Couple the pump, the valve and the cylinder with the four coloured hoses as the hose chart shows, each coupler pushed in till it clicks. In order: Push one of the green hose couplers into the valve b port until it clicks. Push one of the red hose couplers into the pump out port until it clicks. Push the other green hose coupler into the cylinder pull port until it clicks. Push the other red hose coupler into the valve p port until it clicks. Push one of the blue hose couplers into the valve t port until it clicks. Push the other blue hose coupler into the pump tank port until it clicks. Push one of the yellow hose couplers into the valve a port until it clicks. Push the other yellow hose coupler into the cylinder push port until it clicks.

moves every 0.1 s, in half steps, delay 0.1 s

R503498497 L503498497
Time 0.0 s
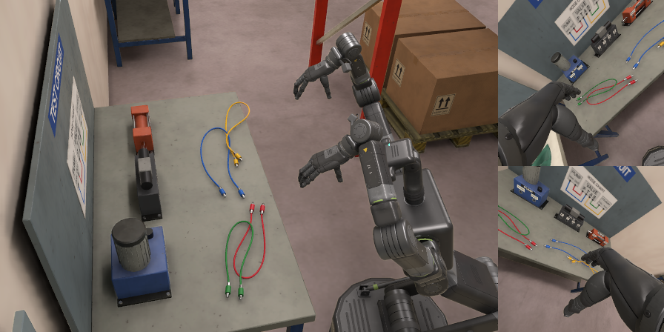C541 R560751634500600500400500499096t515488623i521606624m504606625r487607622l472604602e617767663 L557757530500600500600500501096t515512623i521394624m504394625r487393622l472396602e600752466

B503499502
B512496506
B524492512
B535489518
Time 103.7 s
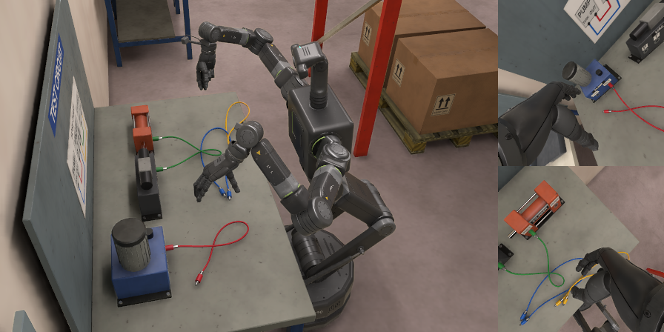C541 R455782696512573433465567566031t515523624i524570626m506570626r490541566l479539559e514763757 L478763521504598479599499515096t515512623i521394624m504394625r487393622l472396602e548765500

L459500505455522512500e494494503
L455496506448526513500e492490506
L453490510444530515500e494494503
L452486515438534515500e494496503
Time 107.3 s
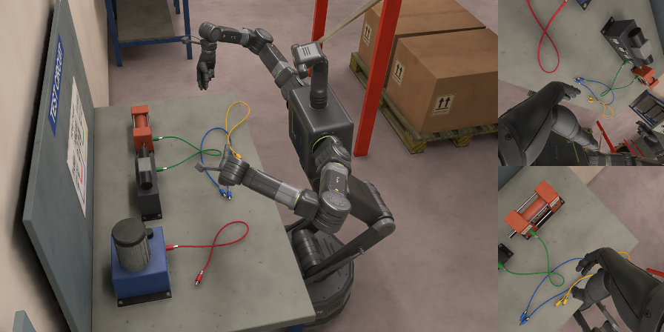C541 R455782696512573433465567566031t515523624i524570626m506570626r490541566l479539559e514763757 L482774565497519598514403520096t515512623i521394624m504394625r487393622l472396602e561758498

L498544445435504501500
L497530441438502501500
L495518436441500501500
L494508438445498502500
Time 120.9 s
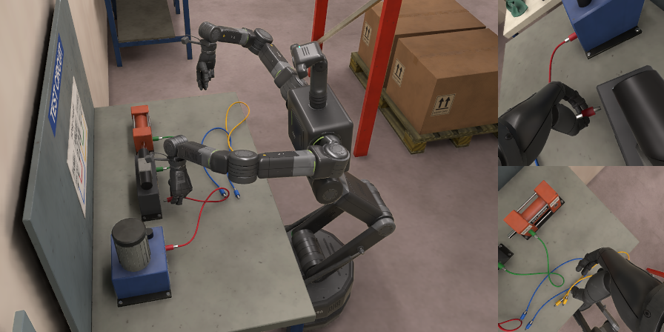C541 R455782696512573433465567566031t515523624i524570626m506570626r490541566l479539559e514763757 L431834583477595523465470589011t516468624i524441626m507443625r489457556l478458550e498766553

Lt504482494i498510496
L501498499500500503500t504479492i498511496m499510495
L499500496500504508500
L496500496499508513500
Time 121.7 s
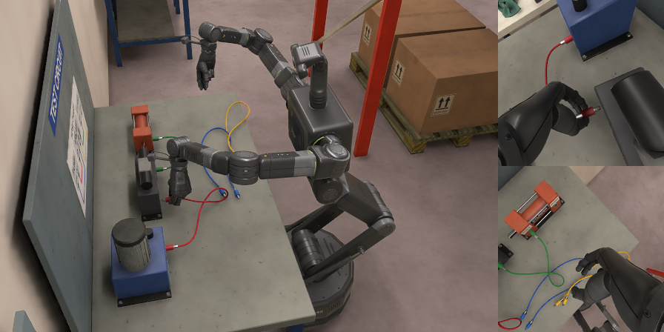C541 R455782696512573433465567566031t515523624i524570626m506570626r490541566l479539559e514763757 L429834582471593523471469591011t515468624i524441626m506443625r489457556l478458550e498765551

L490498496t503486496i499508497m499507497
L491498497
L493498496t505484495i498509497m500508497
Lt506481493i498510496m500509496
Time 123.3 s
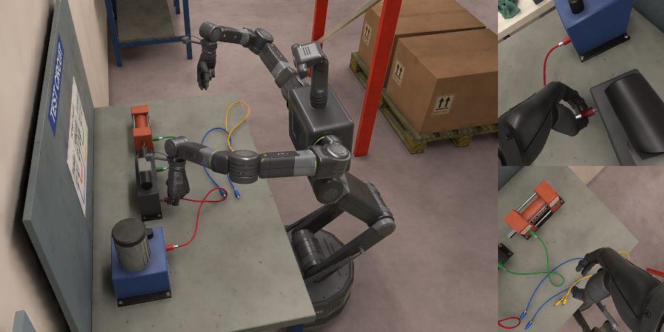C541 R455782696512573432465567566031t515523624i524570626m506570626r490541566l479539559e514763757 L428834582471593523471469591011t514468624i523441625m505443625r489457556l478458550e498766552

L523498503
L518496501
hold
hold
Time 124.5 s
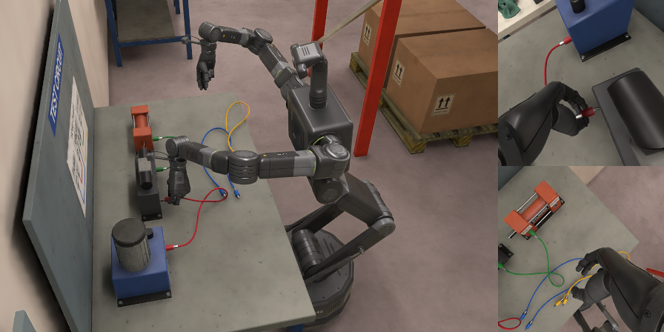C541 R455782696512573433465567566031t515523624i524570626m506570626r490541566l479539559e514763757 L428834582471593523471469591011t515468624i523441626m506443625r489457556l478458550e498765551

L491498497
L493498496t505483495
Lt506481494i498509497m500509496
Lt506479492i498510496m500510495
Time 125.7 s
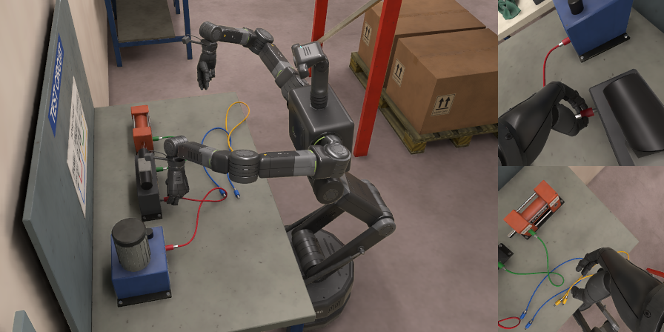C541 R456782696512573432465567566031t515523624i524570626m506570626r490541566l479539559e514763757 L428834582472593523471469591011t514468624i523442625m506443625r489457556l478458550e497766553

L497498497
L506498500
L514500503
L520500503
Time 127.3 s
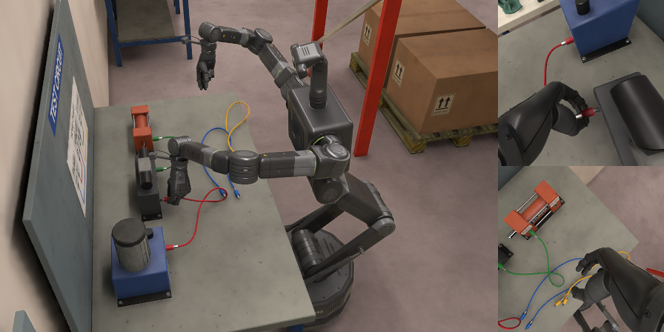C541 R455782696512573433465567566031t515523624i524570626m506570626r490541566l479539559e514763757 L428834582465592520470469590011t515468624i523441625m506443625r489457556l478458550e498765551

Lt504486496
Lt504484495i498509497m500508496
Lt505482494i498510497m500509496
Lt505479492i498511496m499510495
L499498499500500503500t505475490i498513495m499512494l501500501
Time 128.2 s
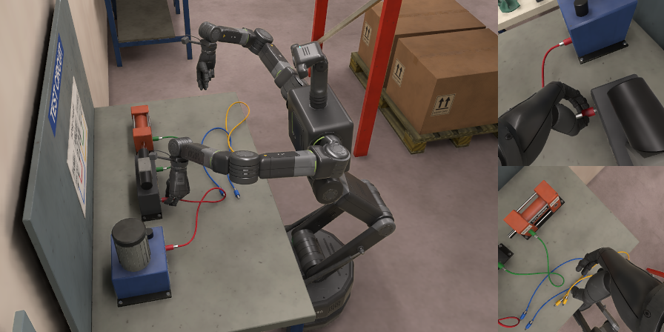C541 R455782696512573433465567566031t515523624i524570626m506570626r490541566l479539559e513763757 L426834581461590519471469591009t515467623i529444625m508443625r489457556l478458551e498765551

L476500507m499521488
L473502507
L468502507t508462480i503523490m501521488
L465502507501502504500
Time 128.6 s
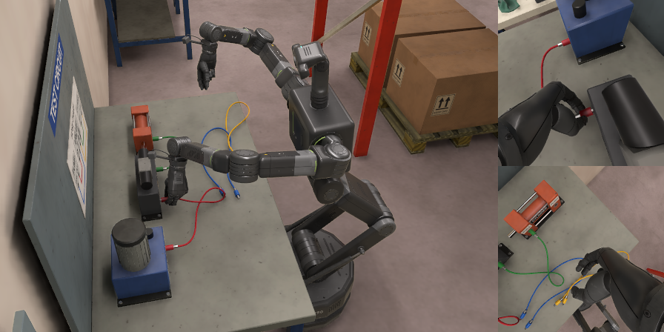C541 R456782696512573433465567566031t515523624i524570626m506570626r490541566l479539559e513763757 L424834582461590518471469591009t513465623i516440625m504442625r489457556l478458551e497766554

L466502506
hold
L479504504
L484504502
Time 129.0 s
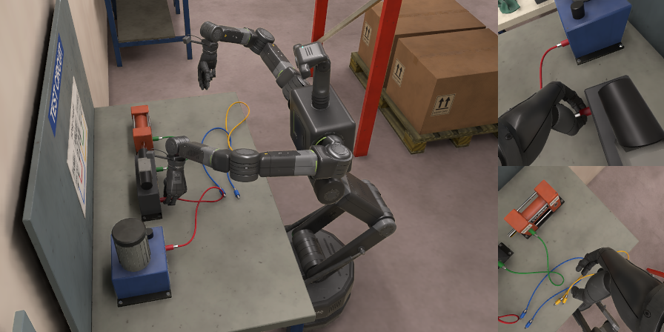C541 R457781696512573433465567566031t515523624i524570626m506570626r490541566l479539559e513763756 L423834582461590518471470591009t512463622i519438626m504440626r489457556l478458551e497767556

L492504500
L496504499
L500504497
L506504497e504492490
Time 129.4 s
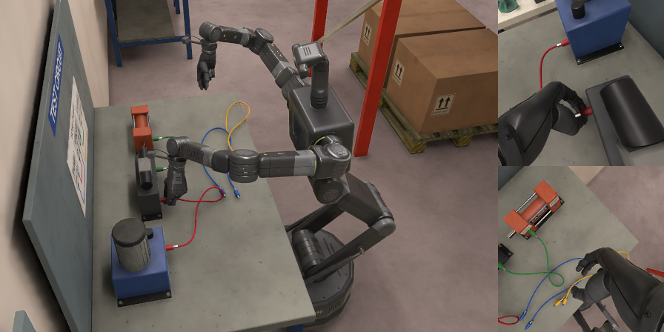C541 R456782696512573432465567566031t515523624i524570626m506570626r490541566l479539559e513763757 L424834582460590518472469591009t513464623i520439626m505440626r489457556l478458551e497766553

L506504497e503494494
Le500498500
hold
hold
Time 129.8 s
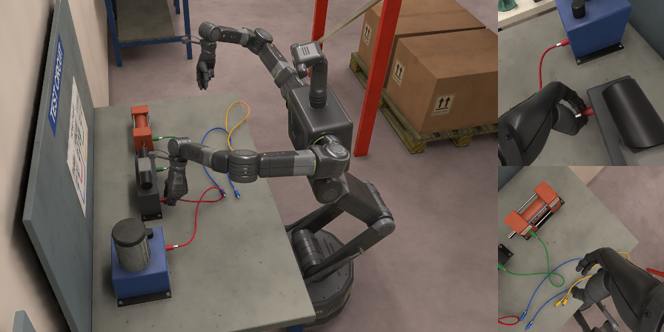C541 R455782696512573432465567566031t515523624i524570626m506570626r490541566l479539559e514763757 L424834582459589519473468591009t514465623i520439626m506441626r489457556l478458551e498764552

R507506479501494501500 Lt504471487i500519492m500516492
R509514456506486503500 Lt501489496i501506498m500506497
R512524433510476504500 Lt500501500i500499500m499500500
R515530416514468508500 Li499498500m499499500
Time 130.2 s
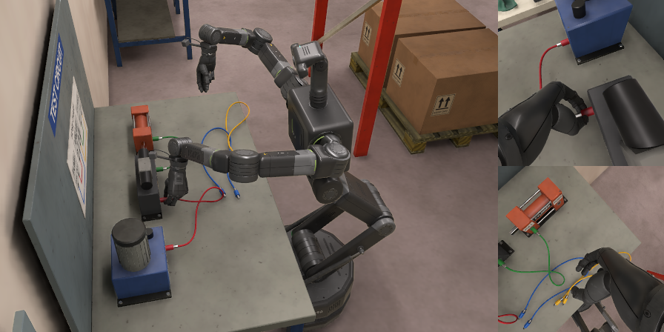C541 R456784692515574434462566565031t515523624i524570626m506570626r490541566l479539559e512762756 L424834582459589519473468591010t515466623i521440626m507441626r489457556l478458551e498764551

R517534408516458513500 Lt499501500i499498500m499498500
R519536404516452515500e457468461 L504498499t500501500i499497500m500497500
R517534408514450517500e457470458 L511480500t500504500i499495500m500493500r500501501l500501501
R518530414514450520500 L521460498t500509500i501492500m500491500r500500503l500500503
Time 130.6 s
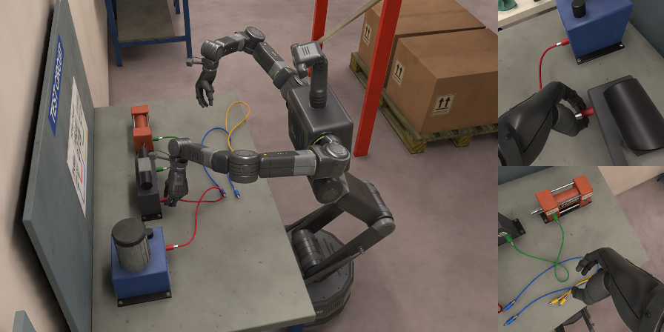C541 R459792674526582449439554557031t515523624i524570626m506570626r490541566l479539559e504757749 L425834582459589519473468591016t515469624i520437626m505439626r489457556l478458551e498764551

R519530418512450520500 L537440491503502500500t500508501i503494500r500502506l500501504
R519530418510450521500 L549428481506504500500t500504501i503497500m501496500r500501503l501503504
R519530421509450523500 L563428464508508500500i502500500r501503504l501502505
R519530421506450523500e466486455 L572436450510510498500i501500500r501502503l501501503
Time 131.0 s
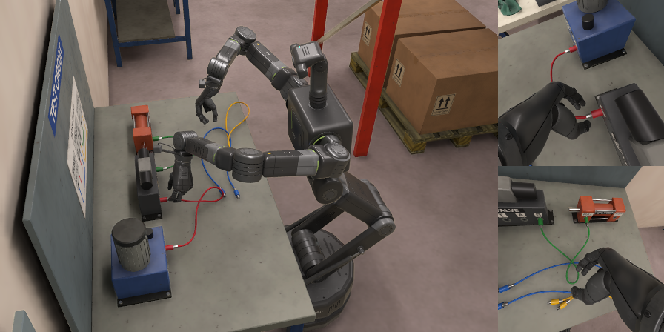C541 R463799657529590468415539534031t515523624i524570626m506570626r490541566l479539559e494753739 L431823580459589521474467591031t514477624i522430626m506431626r490459561l478460555e503757544

R519530421503450523500 L574444438513512498500r500501504
R519530421502450524500 L574450433513512498500r500500502l500500502
R518532419499452524500 L573456431516512498500
R519534418495452523500 L573456431517514497500r500499501
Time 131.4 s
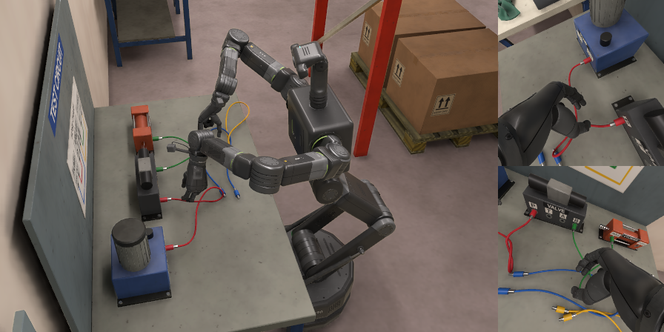C541 R466806640522596481403523500031t515523624i524570626m506570626r490541566l479539559e486751729 L447811568462587532481459589031t514476625i523430626m507430626r490460565l479461558e518750525

R520536414492452523500 L574456430516516496500
R522538412492454523500e464516442 L573454431514516497500e600508433
R520534419492462517500 L573456431517514497500e597512444
R518530431493470513500 L573456431517514497500
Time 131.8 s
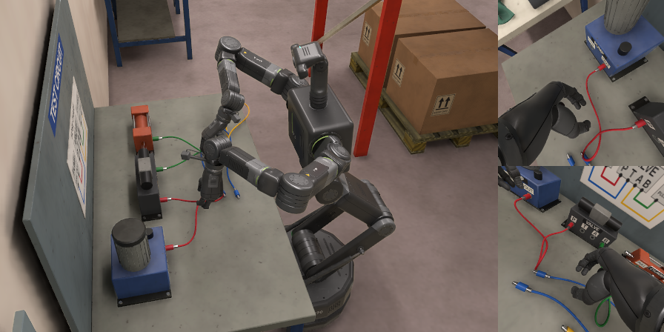C541 R470814622513598484406506465031t515523624i524570626m506570626r490541566l479539559e479754717 L462802554467583545490449586031t514476625i523430626m507430626r490460566l478461560e538752508

R511522446494480509500 L571456433514514497500
R508516463494488506500 L573456434513514496500
R504508482497494503500 L572456436513514496500
R503502497499498501500 L569456439513512496500
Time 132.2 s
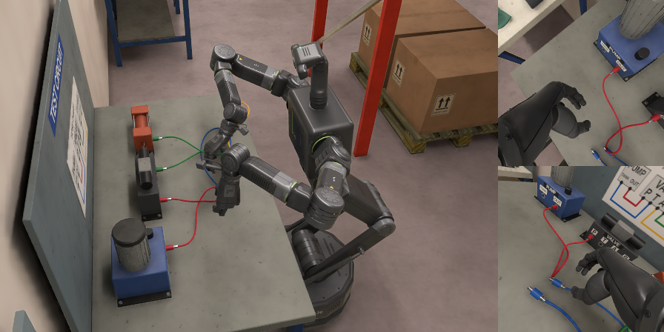C541 R473820609509598482414498450031t515523624i524570626m506570626r490541566l479539559e474757708 L478792540474577558497440580031t514476625i523430626m507430626r490460566l478461560e558757499

L562460446508510497500
L553466454506506497500
L542474466504504499500
L529482476
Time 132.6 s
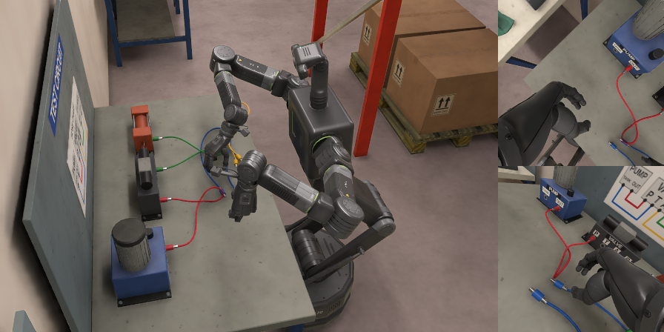C541 R473820609508598481414497449031t515523624i524570626m506570626r490541566l479539559e474758707 L491784528480573565502434575031t514476625i523430626m507430626r490460566l478461560e571763496

L515488490501502499500
L504494499
hold
L500498503
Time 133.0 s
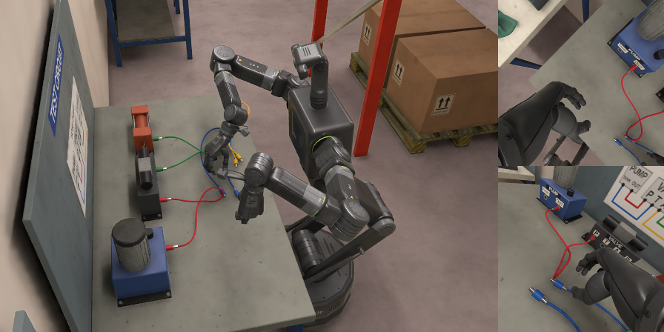C541 R473820609508598481414498449031t515523624i524570626m506570626r490541566l479539559e474758707 L495782524481572566502433574031t514476625i523430626m507430626r490460566l478461560e574764495

hold
hold
L501496504
R501498504
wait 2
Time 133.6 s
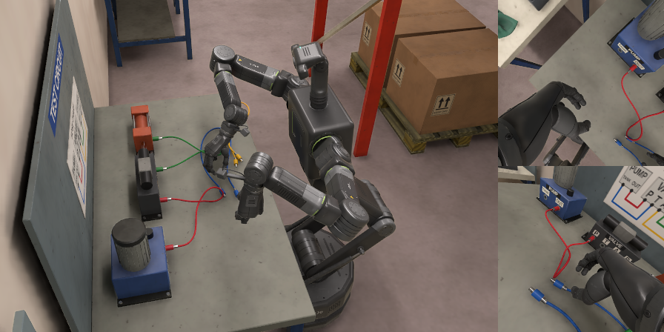C541 R473820609508598481414498449031t515523624i524570626m506570626r490541566l479539559e474758707 L495782524482573566502433574031t514476625i523430626m507430626r490460566l478461560e574764495

hold
R503516497500502500500
R506538491500506500500
R508562489500510500500 L500498503
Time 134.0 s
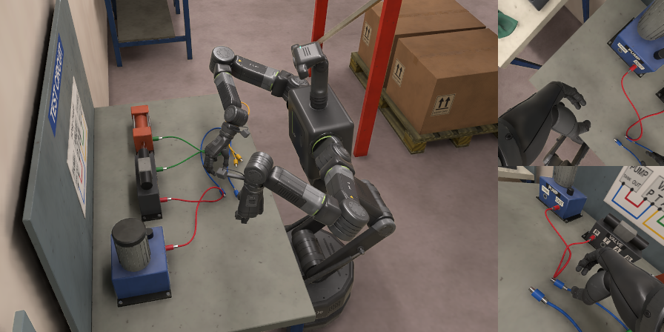C541 R473823608508598481414498450031t515523624i524570626m506570626r490541566l479539559e473759707 L495782524481573566502433574031t514476625i523430626m507430626r490460566l478461560e574764495

R510572487499514501500
R508572489
R506564491499506501500e488542472
R504550496
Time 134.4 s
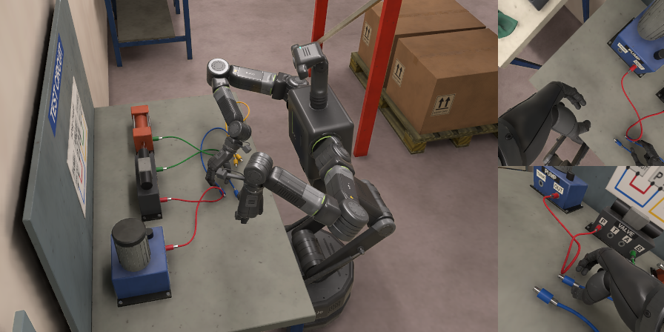C541 R475838605506598480410497456031t515523624i524570626m506570626r490541566l479539559e470768699 L495782524482573566502433574031t514476625i523430626m507430626r490460566l478461560e574764495

R504532499
R503514500
R503504500
hold
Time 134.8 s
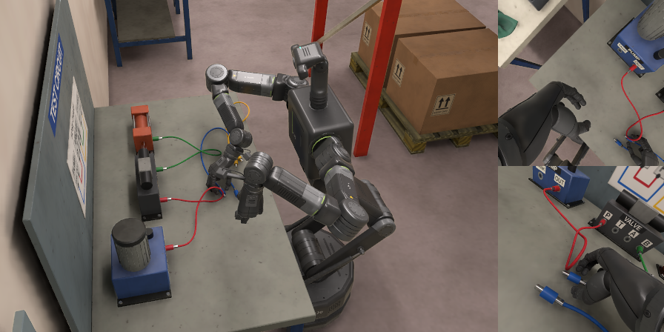C541 R475844604506598480410496457031t515523624i524570626m506570625r490541566l479539559e469773696 L495782525481573566502433574031t514476625i523430626m507430626r490460566l478461560e574764495

R503500503500500497500m501500500
hold
Rm501500500
R501500501t500503500i500497500m500498500
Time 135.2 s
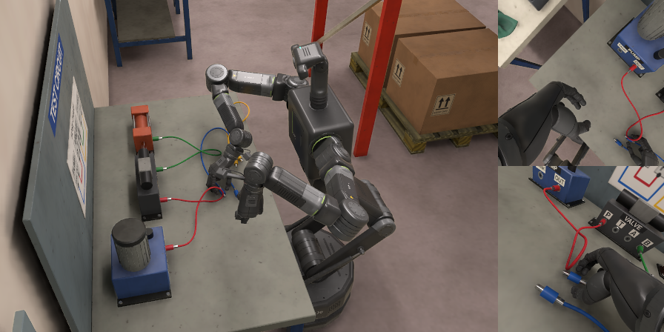C541 R475844604506598480410497457031t515524624i524570626m507570625r490541566l479539559e469773696 L495782524482573566502433574031t514476625i523430626m507430626r490460566l478461560e574764495

Rt500505500i500495500m500496500
R500498503i500495500
R500498503500500500500t500504500i500494500m500496501
R500500503499500501500t500504500i500494500m500496501
Rt500504500i500494500m500496500
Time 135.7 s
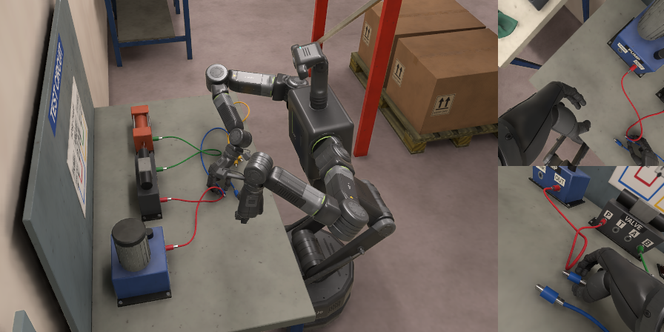C541 R475844604506598480410497457022t515528624i524565626m507566625r490541566l479539559e469773696 L495782524482573566502433574031t514476625i523430626m507430626r490460566l478461560e574764495

R503502503499500501500t500504500i500494500m500495500
R503502503500500503500t500499500i500499500m500495500
Rm500495500
Rm500495500
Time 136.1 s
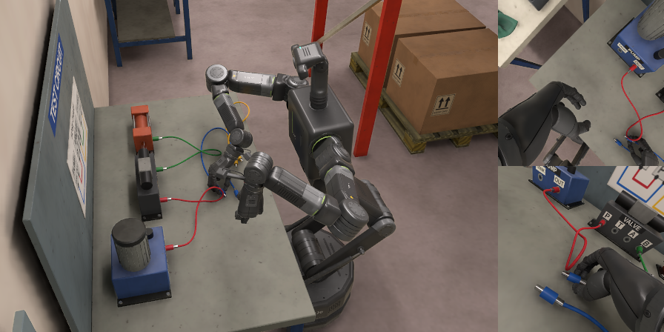C541 R475844604504598479410495457015t515530625i524560626m507561625r490541566l479539559e469774696 L495782525481573566502433574031t514476625i523430626m507430626r490460566l478461560e574764495

Rm499495500
Rt500501500i500497499m499500500
Rt501510497i499494498m499498498r500500499l500500499
Rt502519495i498491497m500495497r500500497l500500498
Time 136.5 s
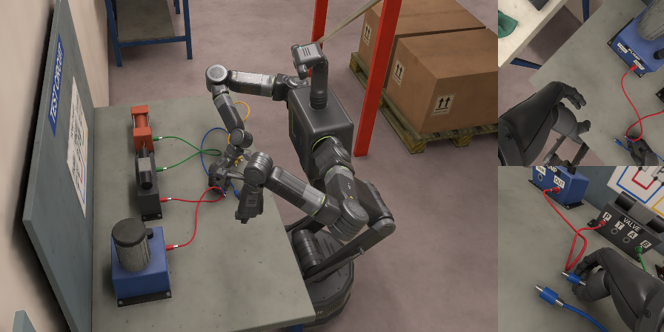C541 R475843604504598479410495457015t515529625i524560626m506557625r490541566l479539559e469774696 L495782524482573566502433574031t514476625i523430626m507430626r490460566l478461560e574764495

R503498503t502523492i498489496m500492496l501500497
R503478503t502521493r500500497
R501458501500502500500i498488496m499491496r500500497l501501497
R499446501500518497500t502517495i498490497m499492497
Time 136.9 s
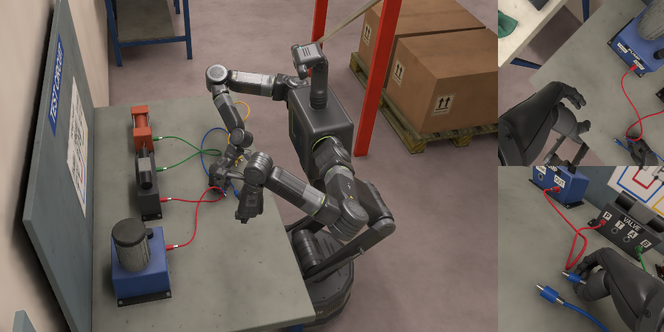C541 R475842605504598480410495457011t515532624i524559625m507557624r490541563l479539557e469773696 L495782525482573566502433574031t514476625i523430626m507430626r490460566l478461560e574764495

R497448503501536493500t501513496i498491497m499494498r499500497l500500498
R494452500503546491500t501515496r499500497l500500498
R492458500501552490500m500493497l500500498
R487464502501554490500t502517494i498490496m500492496r500501497l500501498
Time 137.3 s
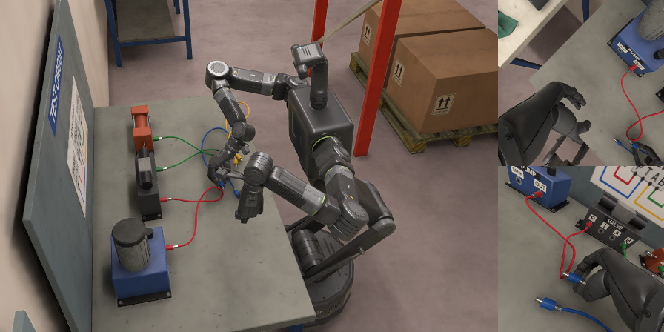C541 R474832604504598479402499478011t514532624i524559626m506557625r490540560l479539554e469767692 L495782525482573566502433574031t514476625i523430626m507430626r490460566l478461560e574764495

R483470503500556489500t502514495i499492497m500494497
R479476502500554489500l500501499e501488465
R476480502500554489500t502514496r500501499l500501499e501492467
R475484500497554489500e502496466
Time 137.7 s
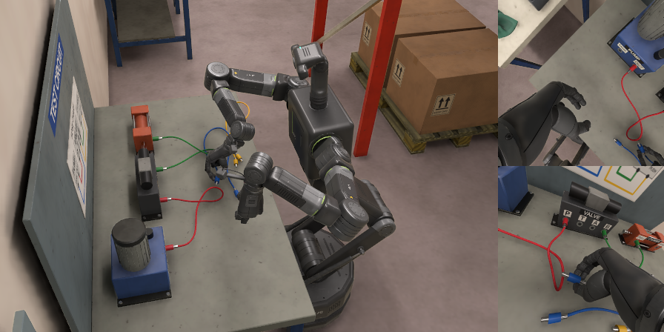C541 R471826604503598478402508518011t514531624i524559625m507557625r490541557l479540552e469764684 L495782524482573566502433574031t514476625i523430626m507430626r490460566l478461560e574764495

R475490500496554490500r500501499l500501499
R473496502494554492500
R472498503494556492500
R472500503493554493500e501504479
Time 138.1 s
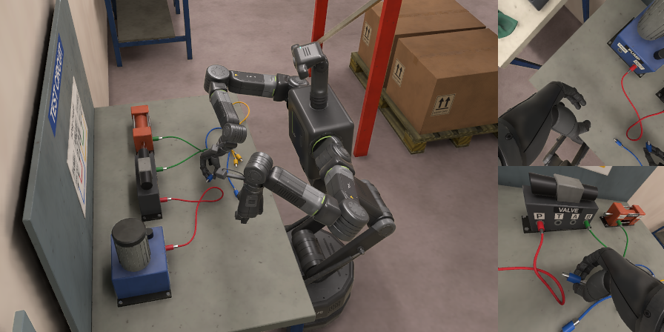C541 R465824604501597474418516555011t514531624i524559625m507557625r490542556l478542551e469764679 L495782524482573566502433574031t514476625i523430626m507430626r490460566l478461560e574764495

R470502502493554493500e504490479
R470502502491554494500e503494483
R469504500490552496500e501504484
R470506502490546496500
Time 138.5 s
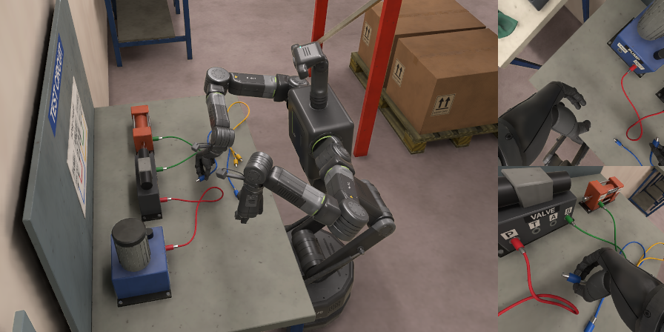C541 R458824604495595470447523582011t514531624i524559625m507557625r490542556l478542551e470764674 L495782524482573566502433574031t514476625i523430626m507430626r490460566l478461560e574764495

R472504503491540497500
R475506503493532499500
R479504502496522499500
R490500502497512500500t504514496m499493497r500501500
